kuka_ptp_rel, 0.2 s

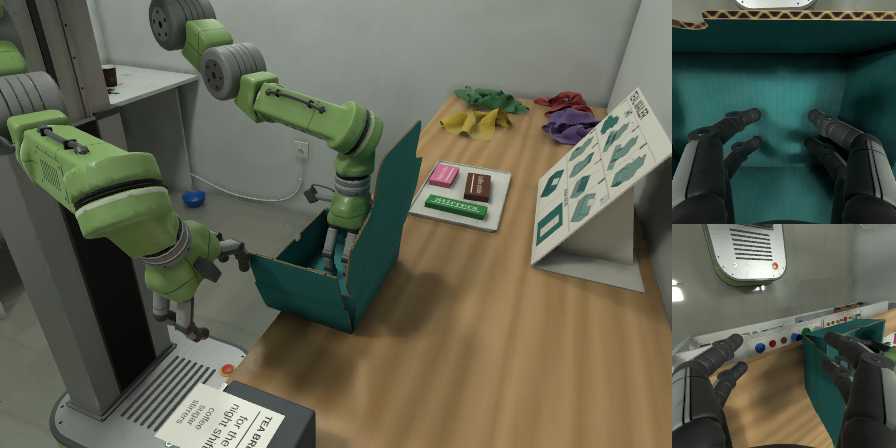R joints 23 -20 75 41 85 -143 -45, 435 -227 902, -8 51 -86, 11 86 50, 90, tips 19 -53 147, 18 53 147, -18 53 147, -18 -54 146. L joints -19 10 43 35 34 -107 -39, 543 33 817, 1 0 -100, 5 100 0, 52, tips 19 34 147, 18 -34 146, -18 -34 146, -18 33 146. Torso joints 764. Base. Camera 783 -632 1317, -32 80 -51, 92 39 2

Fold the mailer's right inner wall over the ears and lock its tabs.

R: PTP_REL {A1 -0.03, A2 0.07, A3 -0.19, A4 0.06, A5 -0.11, A6 0.14, A7 -0.11}
L: GRIP(52.8)
